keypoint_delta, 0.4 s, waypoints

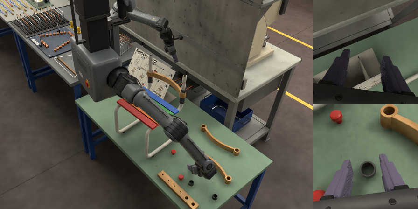R 269 1548 1219, -26 67 70, 94 1 35, 48. L 173 1269 1949, 37 93 4, 14 -1 -99, 55. Base. Camera 1593, 2 66 75, 100 -3 0

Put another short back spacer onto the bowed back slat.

R498523505500499500500499499 L501499501497501499497502499 B501500500
